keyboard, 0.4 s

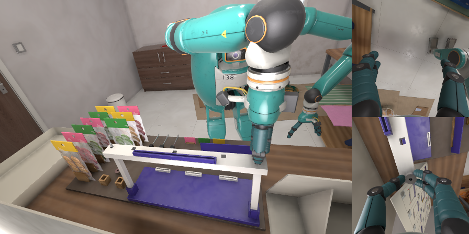R 124 277 273, -1 100 0, 44 1 90, 17, tips 0 -19 145, 12 15 147, -12 16 147. L 591 709 785, 0 100 0, -100 0 2, 126, tips 0 75 145, 12 -74 147, -12 -74 147. Base. Camera 1298, -9 52 85, 98 18 0

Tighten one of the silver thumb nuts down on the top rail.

R> a1 f1 w2 k1 e46 x16 thumb 0 14 -6 index 0 -11 -3 middle 0 -11 -4
